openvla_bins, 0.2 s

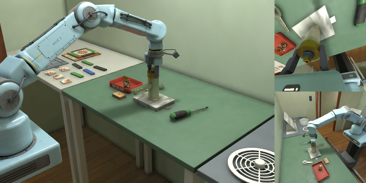R 83 -73 1435, 3 91 41, 43 36 -83, 55. Base. Camera 680, -4 -91 -42

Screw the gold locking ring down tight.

129 127 126 128 128 127 220 128 128 128
